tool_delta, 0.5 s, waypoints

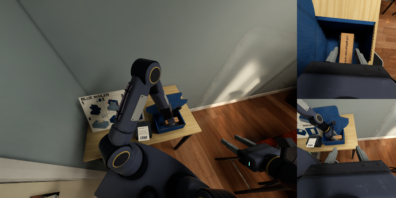R 358 448 126, -19 65 74, 97 1 24, 60. L 185 730 358, 36 93 9, 23 0 -97, 54. Base. Camera 784, 0 78 62, 100 0 0

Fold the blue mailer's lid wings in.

R503516521500495500480 L509500478 B500500500
